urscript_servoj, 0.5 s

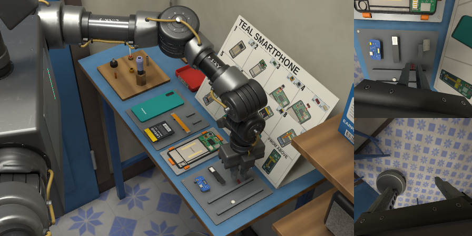R joints -15 121 8 119 -67 22 130, 372 -516 1058, 0 0 -100, 0 -100 0, 110. L joints 89 -7 -112 61 -70 9 80, 571 3 851, 0 0 -100, 98 18 0, 17. Torso joints 742. Base. Camera 260 -795 1939, 12 69 -72, 98 -19 -1
servoj([-0.2555, 2.1153, 0.1310, 2.0793, -1.1634, 0.3773, 2.2655]) # right
rq_move(0) # right
servoj([1.5482, -0.1151, -1.9492, 1.0624, -1.2286, 0.1606, 1.3886]) # left
rq_move(216) # left
set_torso([0.742])
set_base([0.000, 0.000, 0.0000])

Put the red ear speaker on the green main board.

servoj([-0.2564, 2.1154, 0.1312, 2.0787, -1.1631, 0.3774, 2.2652]) # right
servoj([1.5238, -0.1220, -1.9614, 1.0403, -1.2121, 0.1509, 1.3754]) # left
rq_move(225) # left
set_base([0.000, 0.000, 0.0002])
